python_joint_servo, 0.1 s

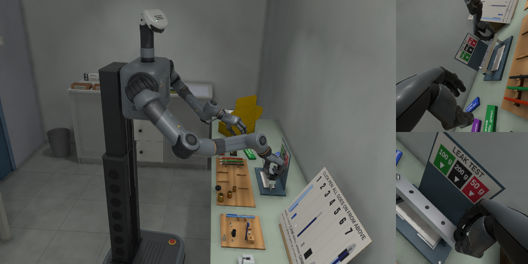R joints 43 28 -55 75 27 -51 42, 680 -69 96, 1 0 -100, 96 26 1, 23, tips 11 26 124, 25 64 124, 6 67 124, -13 42 56. L joints -10 68 -35 118 -32 -26 66, 502 260 150, 51 15 -85, -78 49 -39, 45, tips 17 -16 123, 26 -78 124, 6 -78 124, -13 -40 67. Torso joints 811. Base. Camera 489 -1420 897, -12 90 -41, 99 15 4
right.servo_j([0.748, 0.482, -0.963, 1.308, 0.474, -0.898, 0.727])
right.gripper.move(0.023)
right.move_thumb(0.011, 0.026, 0.124)
right.move_index(0.025, 0.064, 0.124)
right.move_middle(0.006, 0.067, 0.124)
right.move_ring(-0.013, 0.042, 0.056)
left.servo_j([-0.176, 1.178, -0.606, 2.068, -0.560, -0.462, 1.156])
left.gripper.move(0.045)
left.move_thumb(0.017, -0.016, 0.123)
left.move_index(0.026, -0.078, 0.124)
left.move_middle(0.006, -0.078, 0.124)
left.move_ring(-0.013, -0.040, 0.067)
torso.move(0.811)
base.move(0.000, 0.000, 0.000)

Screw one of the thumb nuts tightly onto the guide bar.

right.servo_j([0.750, 0.481, -0.963, 1.304, 0.477, -0.903, 0.726])
right.gripper.move(0.027)
right.move_thumb(0.013, 0.023, 0.124)
right.move_index(0.026, 0.068, 0.124)
right.move_middle(0.006, 0.070, 0.124)
right.move_ring(-0.014, 0.041, 0.058)
left.servo_j([-0.174, 1.176, -0.608, 2.066, -0.561, -0.462, 1.156])
left.gripper.move(0.046)
left.move_thumb(0.017, -0.015, 0.123)
left.move_ring(-0.013, -0.040, 0.066)
